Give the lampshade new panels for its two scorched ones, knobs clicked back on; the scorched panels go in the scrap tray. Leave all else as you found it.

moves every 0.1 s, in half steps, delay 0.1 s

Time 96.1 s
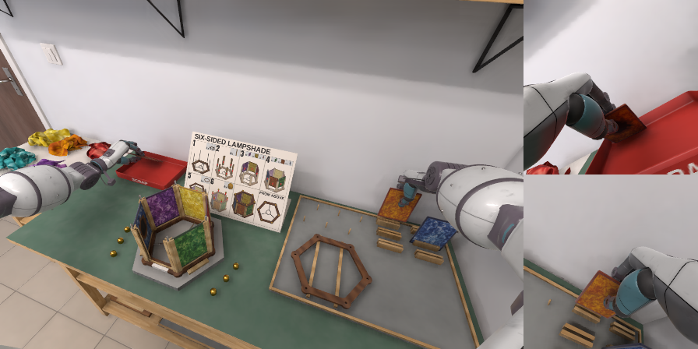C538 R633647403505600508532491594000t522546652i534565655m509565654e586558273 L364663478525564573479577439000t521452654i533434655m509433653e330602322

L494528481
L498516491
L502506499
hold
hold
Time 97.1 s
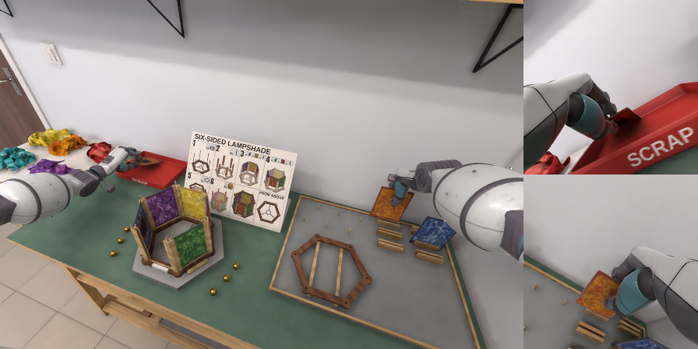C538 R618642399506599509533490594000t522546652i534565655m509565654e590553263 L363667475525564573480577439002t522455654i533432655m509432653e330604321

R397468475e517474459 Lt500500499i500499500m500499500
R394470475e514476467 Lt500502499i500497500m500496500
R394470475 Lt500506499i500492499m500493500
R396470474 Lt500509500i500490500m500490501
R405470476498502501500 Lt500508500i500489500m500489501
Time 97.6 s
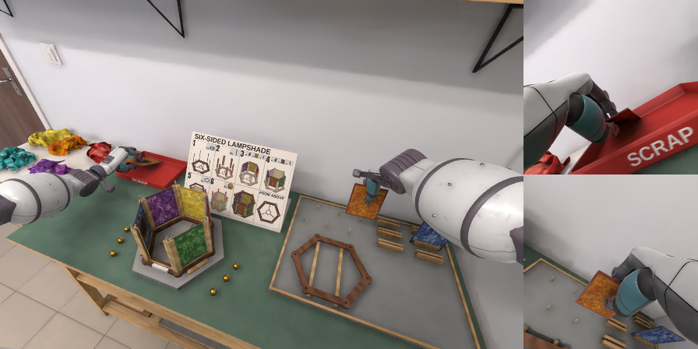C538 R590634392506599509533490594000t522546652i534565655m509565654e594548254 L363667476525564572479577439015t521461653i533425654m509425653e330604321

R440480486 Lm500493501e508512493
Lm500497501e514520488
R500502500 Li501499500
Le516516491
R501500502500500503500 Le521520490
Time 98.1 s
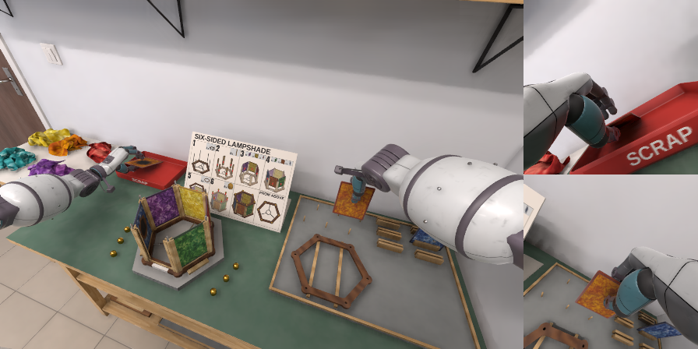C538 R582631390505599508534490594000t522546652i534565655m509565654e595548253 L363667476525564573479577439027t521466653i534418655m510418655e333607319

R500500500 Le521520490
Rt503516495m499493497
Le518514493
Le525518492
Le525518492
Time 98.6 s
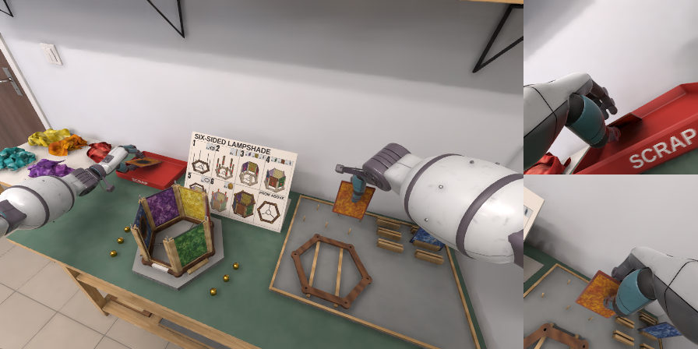C538 R582631390504600508534491594000t522546653i534565655m509565654e594548253 L363667475525564572479576439027t521466653i534418655m510418655e338612317

L501498502
Le522514495
Le526516493
Le527514495
Le526510496
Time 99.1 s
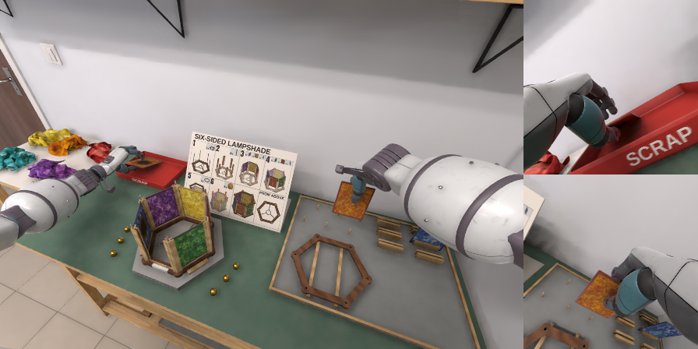C538 R582631390504600508534491594000t522546653i534565655m509565654e595548253 L363667476525564572479577439027t521466653i534418655m510418655e344615316

Le527510498
Le529510496
Le530510498
Le531508499
Le533506501
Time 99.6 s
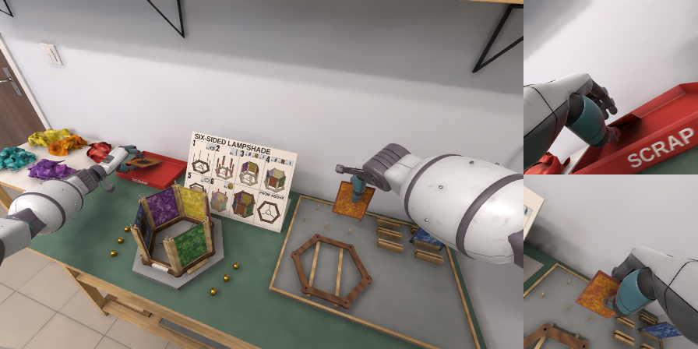C538 R582631390504600508534491594000t522546653i534565655m509565654e595548253 L363667476525564572479577439027t521466653i534418655m510418655e352618316

Le534504502
Le534502502
Le535502504
L501500502e535500507
R487496498 L502498496e531504499
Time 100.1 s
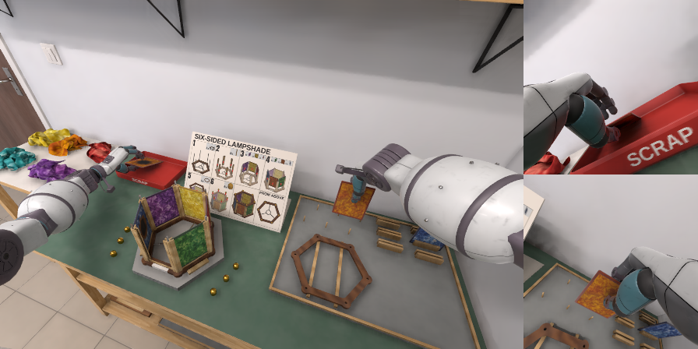C538 R582631390504600508534491594000t522546653i534565655m509565654e595548253 L363667476525564573479577439027t521466653i534418655m510418655e361618317

R447484488 L493494480e516524473
R409472478 L484488461e495542446
R394466472 L478476447498502501500e480550430
R394464475499502498500 L477456446497506505500e471544433
R397470475 L481436450489514512500e442528445
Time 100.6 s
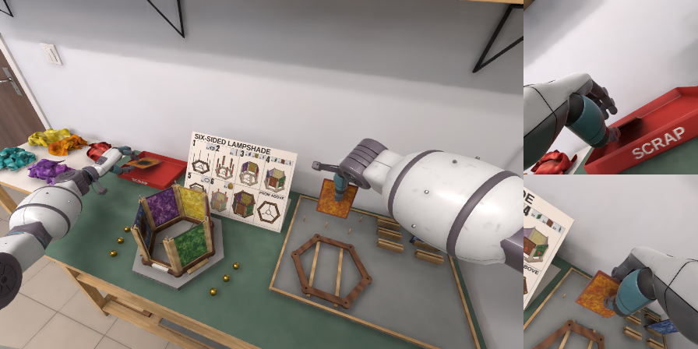C538 R561624384505600509535490593000t522546653i534565655m509565654e595547252 L359661465524566571477575438027t521466653i534418655m510418655e359628304

R398472477 L489420457482520516500e415508463
R399470478498500501500i497491496m499494497 L496412456480524517500e410494475
R397470475 L506424442477526517500e419490480
R394470475498500501500 L520440425476526518500e431492475
R395466477500502500500 L532448414476524518500
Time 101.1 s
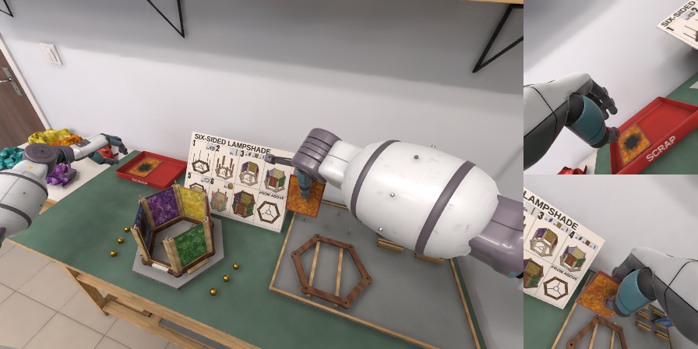C538 R533616377504600509536490593000t522546653i533565654m508565654e593549258 L360642449524582552453557433027t521466653i534418655m510418655e338629294

R395466477e483510551 L538456409477524517500
R396472474e480512557 L541464407477524517500
R395470477e475516563 L544466407477524517500
R394470478498502501500e468518570 L545464408477524517500
R393476476e462520575 L544466407477524517500
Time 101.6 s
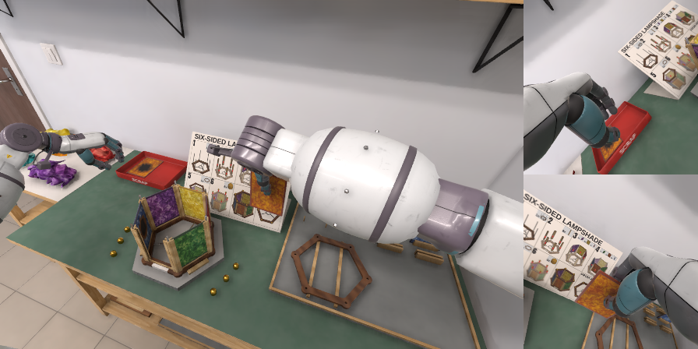C538 R505608370504600509537490592000t522546653i533565654m508566654e587553273 L371632423517594531431534435027t521466653i534418655m510418655e326627287

R391480475e454524582 L544464407476524515500
R390488473e447528585 L544468404476524515500
R391494475e440530589 L545468405476524515500
R391494478e431530589 L545464408477524517500
R391500475497502500500e423534588 L542470414477524517500
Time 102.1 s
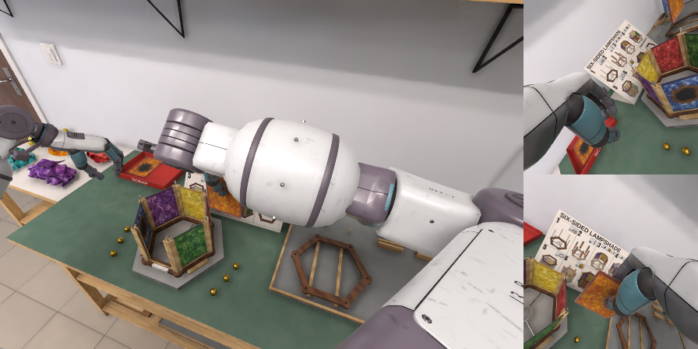C538 R476605363504600509537491592000t522546653i533565654m508566654e572561295 L383623396505599510416510447027t521466653i534418655m510418655e319623288

R390500473e414532587 L530472434481518511500
R390502473e409532584 L520482456485512507500
R391502475e405524582 L510492478
R391500475500502500500e404488588
R395500477e407448591
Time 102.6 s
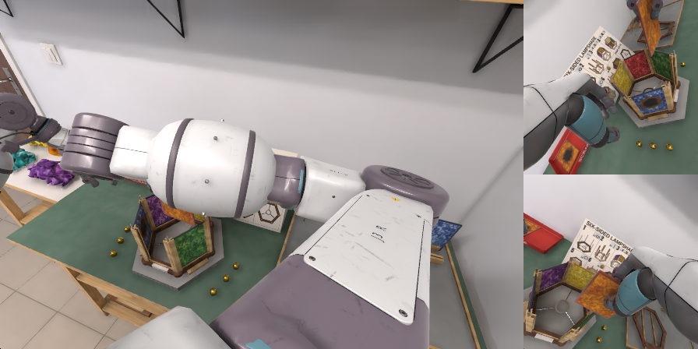C538 R446605356503600508539491592000t522546653i533565654m508566654e547566318 L388619385499600500411499454027t521466653i534418655m510418655e318621291

R408500479e413430580 L498500501
R439512484e439444555
R469520492e468464530
R492514497e489484512
Re498492501
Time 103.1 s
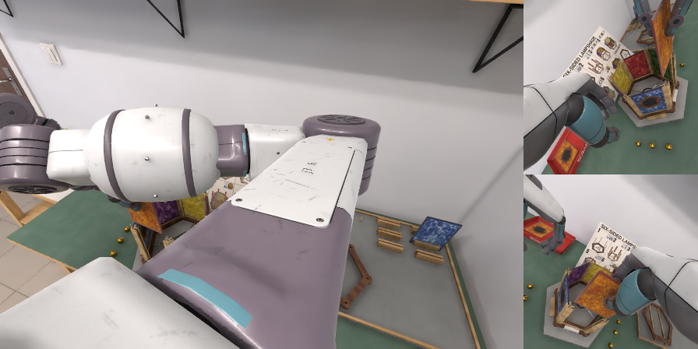C538 R432608352504600508539491591000t522546653i533565654m508566654e532553331 L388619385499600500411499454027t521466653i534418655m510418655e318621292

R502500499t502515495
hold
hold
hold
R502506499500492500500e507474502
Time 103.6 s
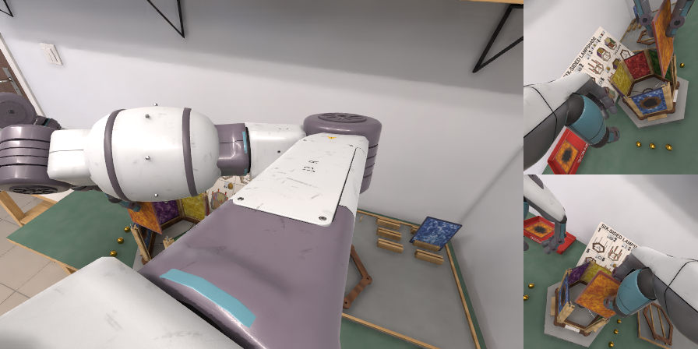C538 R432608352504600508539491592000t521546653i533565654m508566654e533553331 L388619385499600500411500454027t521466653i534418655m510418655e318621291

R502512496499486498500e511456504
R502516496499490498500e508472501
R500522497e503498497
R500516500
hold
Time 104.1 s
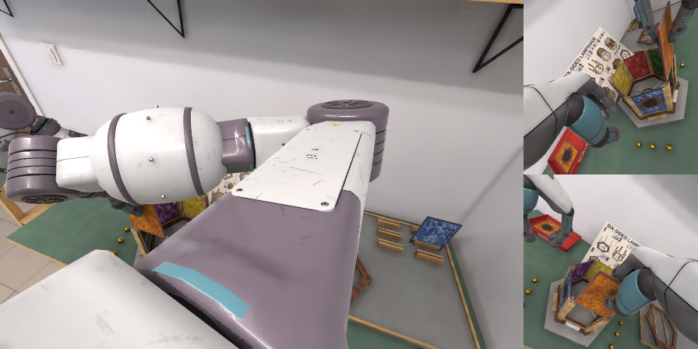C538 R432612351504600508533491594000t521546653i533565654m508566654e534548331 L388619385499600500411499454027t521466653i534418655m510418655e318620291

hold
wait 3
R500502500
R500506500
R500510500
R500512500
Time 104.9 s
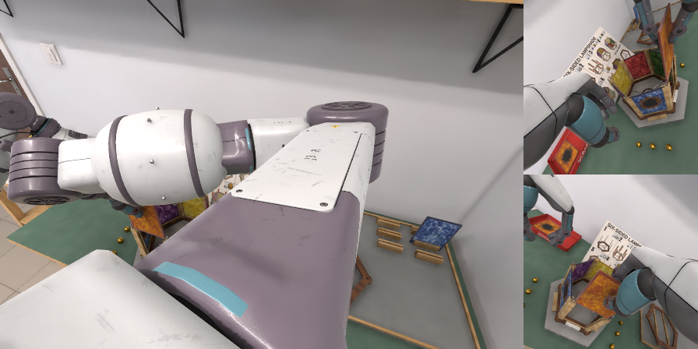C538 R432613351504600508533492594000t521546653i533565654m508566654e534549331 L388619385499600500411499454027t521466653i534418655m510418655e318620291

R500510500
R500510500
R500510500
R500510500
R500506500
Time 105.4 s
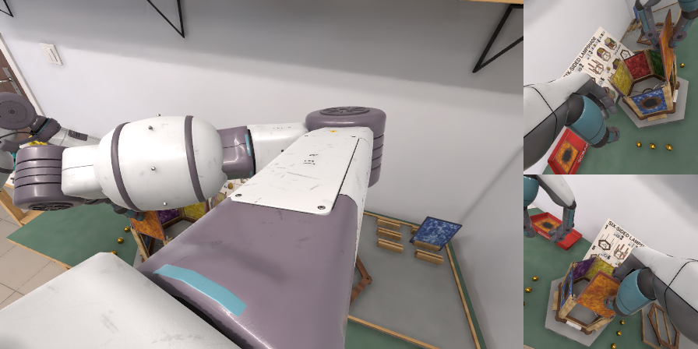C538 R432616351504600508533492594000t521546653i533565654m508566654e534551331 L388619385499600500411499454027t521466653i534418655m510418655e318620291

hold
hold
R500518500
R500540500e499518498
R500556500e497526497
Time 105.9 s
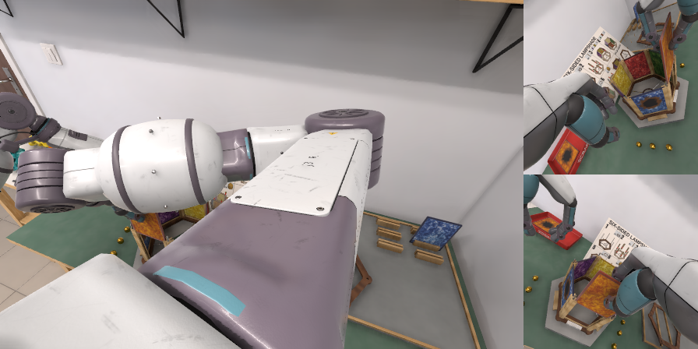C538 R432619351504600507533492594000t521546653i533565654m508566654e534553330 L388619385499600500411500454027t521466653i534418655m510418655e318620291

R498562501e498532494
R500568500e496534493
R500570500t501515495m500493497e496534493
R500570500e495536491
R501566502e495534491
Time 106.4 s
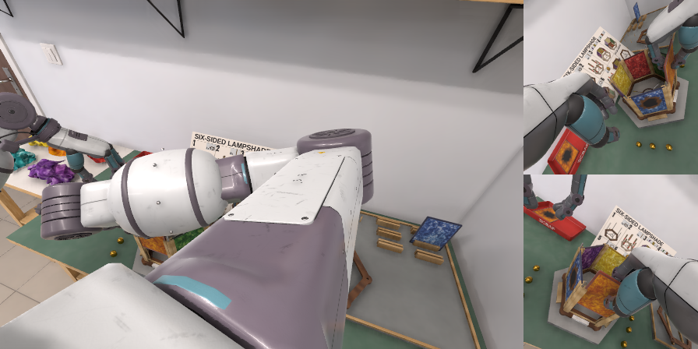C538 R432637351504600507533492594000t521546653i533565654m509566654e532562329 L388619385499600500411499454027t521466653i534418655m510418655e318620291

R500556500e496528493
R500544500e498522494
R500530500
R500520500
R500508500
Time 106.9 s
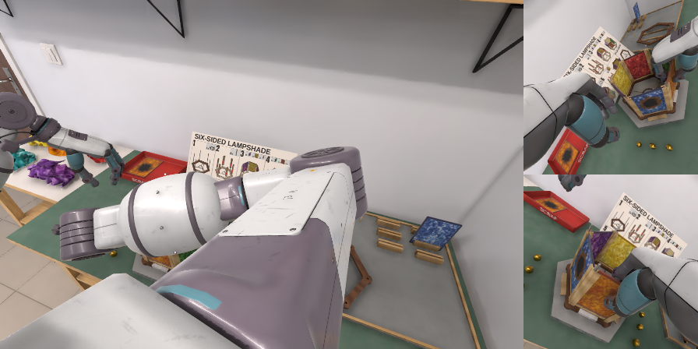C538 R432650352504600507533492594000t521546653i533565654m509565654e531568327 L388619385499600500411499454027t521466653i534418655m510418655e318620291

hold
hold
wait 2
R500502497
hold
hold
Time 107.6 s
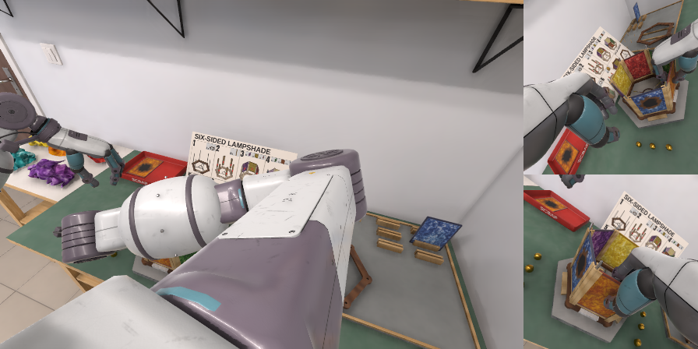C538 R432650351504600508533491594000t521546653i533565654m509565654e531568327 L388619385499600500411499454027t521466653i534418655m510418655e318620291

hold
R500504500t500508498i500496499m500496499
R500506500t500499500i500499500m500499500
Ri500501500m500501500
hold
Rt500500499i499501500m500501500
R500496500t500499500i500501500m500501500
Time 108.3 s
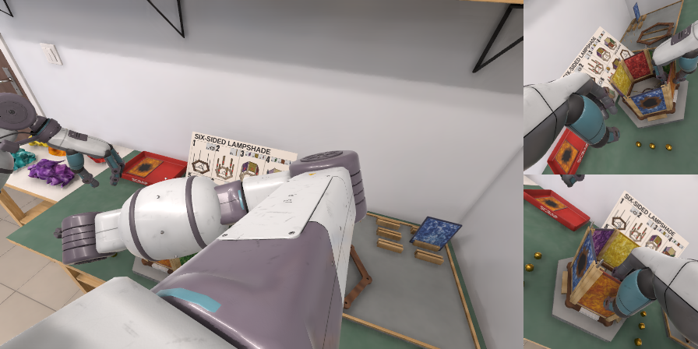C538 R432651351504600508533492594002t521544653i533566655m509567655e531569327 L388619385499600500411499454027t521466653i534418655m510418655e318621291

R500480500t500495500i500507500m500506499
R500458500t500490500i501513500m500512499e505474506
R502428499t500489500i500513500m500513500e509458511
R501408502t500488501i501513500m500513501e512450511
R504406499500500500500t500493501e513452510
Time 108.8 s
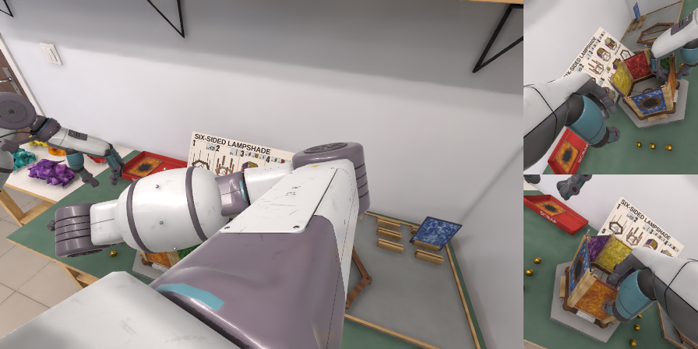C538 R432639351504600508533491594025t521534653i533579655m509579654e533561328 L388619385499600500411500454027t521466653i534418655m510418655e318620291

R511414501t500497500e520452504
R538444504t501501500e542460488
R567470508e568466465
R590490509t500501500e587472448
R603498512e595472436
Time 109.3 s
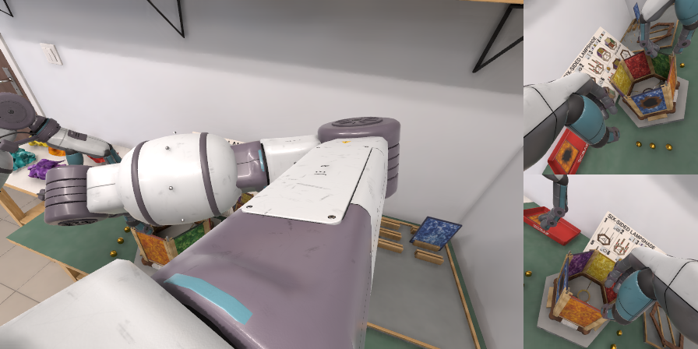C538 R442623353504600508533491594035t522530653i534585655m509585655e547551323 L388619385500600500411500454027t521466653i534418655m510418655e318620291

R605502512e596474425
R605500512e592474420
R604498513e586472416
R604502511e580476412 L503504497498502501500
R605498512e573474408 L518500490502506499500
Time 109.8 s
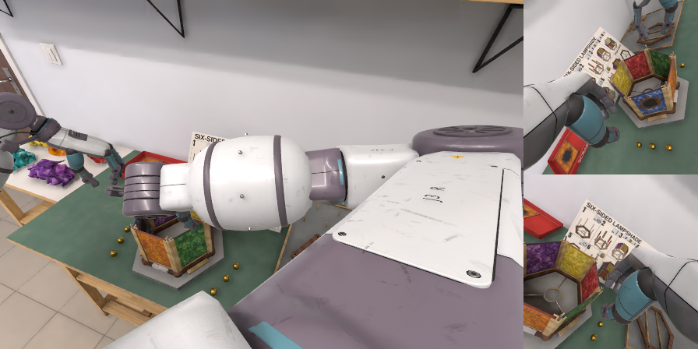C538 R471623356504600508533491594034t521530653i534586655m509585655e572543301 L388620385499600500411500455027t521466653i534418655m510418655e318620292

R605502512502500499500e568478407 L537506479502512496500
R605498512503500500500e561478405 L561508463500518494500
R605500512e554480406 L579512453502524493500
R603500512e546482410 L586516450502526490500
R597500511e537486418 L580518452501524492500
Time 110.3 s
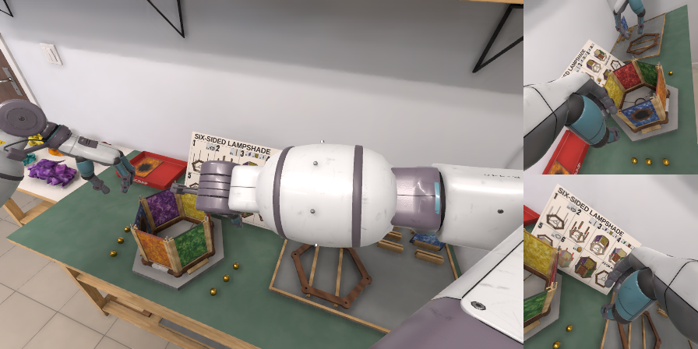C538 R499624360504600509533491594034t521530653i534586655m509585655e588538276 L403622377504600502405505469027t521466653i534418655m510418655e324625290

R574498510e526490435 L556526467500518494500
R549500505e516494457 L530528482500510497500
R524500503 L510520494500504497500
L502508499
hold
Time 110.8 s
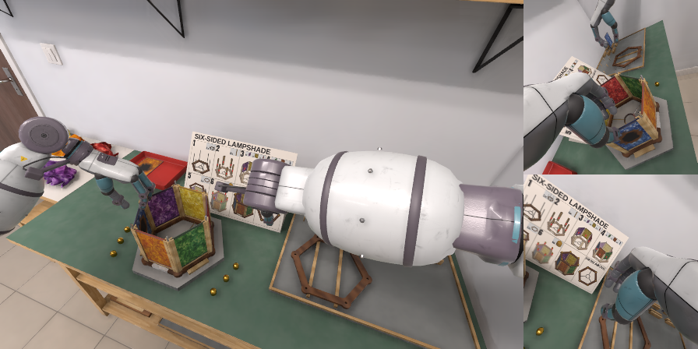C538 R514624361503600509533491594034t521530653i534586655m509585655e592536266 L414627371508600502402508480027t521466653i534418655m510418655e328628287

hold
hold
hold
R520502501 L500520500t500498500i500502500m500503500
R544504505 L500542500t500495500i500505500m500506500
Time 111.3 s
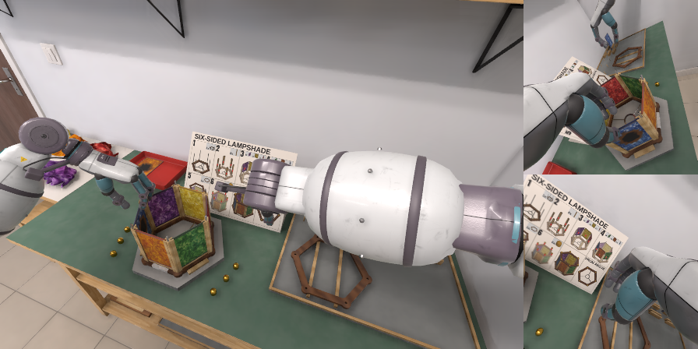C538 R514623362503600509533490594034t521530653i534586655m509585655e592536265 L414627371508600502402509480027t521466653i534418655m510419655e328628287

R572506507 L500558497t500495500
R593506510 L500562497500498500500t500495500i500505500m500506500
R604506511e515488437 L502556499t500495500i500505500m500506500
R605508512e513486441 L502546499t500496500i500505500m500506500
R604506513e510492447 L500524500t500495500i500505500m500506500
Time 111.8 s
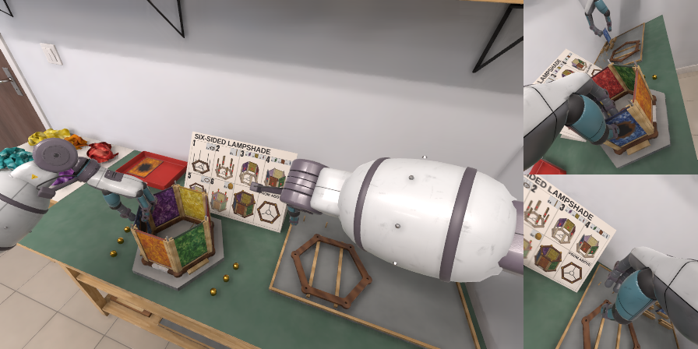C538 R537625364504600509533491594034t521530653i534586655m509585655e597534250 L414642370509600501403509480011t522458653i534426655m510428655e328631280

R604510511e508496451 Lt500495500i500505500m500506500
R604508511e506496458 Lt500495500i500505500m500505500
R604506511e504498465 Lt499500500i499506500m499502499
R604508511e504498470 L500502500t500496498i499502499m499504498
R605508512e503498473 Lt501489496i499503498m499506497
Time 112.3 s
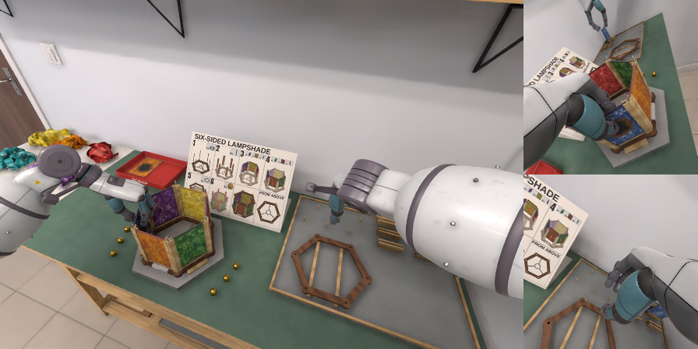C538 R565627368503600509533491594034t521530653i534586655m509585655e598533240 L414644370509600501403509480002t521455654i534433655m509433655e328632279

R604506513e501498483 Lt502482494i499505497m499509496
R604506511503502497500e501498489 L500496503t502482494i499506497m499509495
R604508511 L500488500
R604510511 L500476500
R604506513 L501454502i498506498
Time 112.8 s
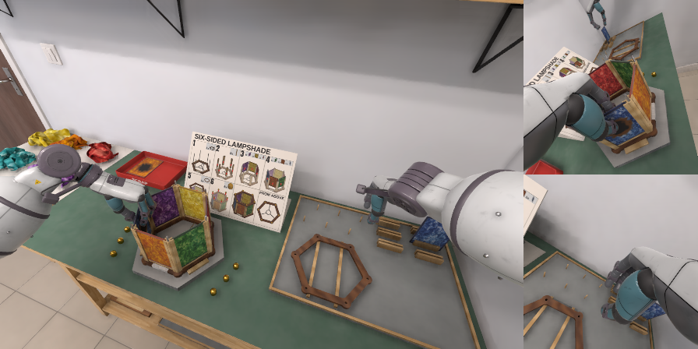C538 R593630371504599509533490594034t521530653i534586655m509585655e598533237 L414643370509600502402509480000t522453653i534433654m509434655e328631281

R604508511 L500442500
R603508512 L500424500
R604506511 L500412500
R604506511e496496530 L501406502
R604508511503500500500 L501408502
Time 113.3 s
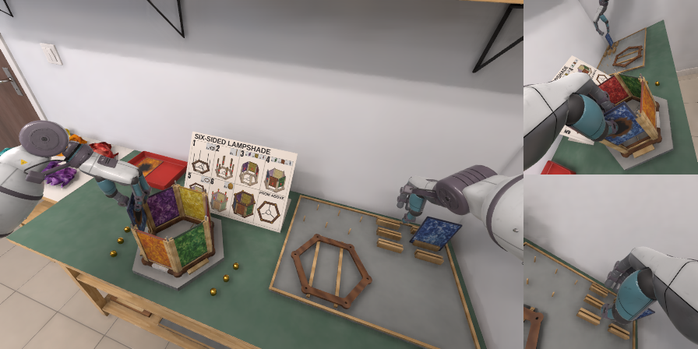C538 R621632374504599510533490594034t521530653i534586655m509585655e598533243 L414623370508600502403509480000t521453653i533433654m509434655e328626290

R604508513 L501408502e512476551
R603512512 L500412500e513476549
R603508512 L501428502
R597508509 L500450503
R575508507 L500476500
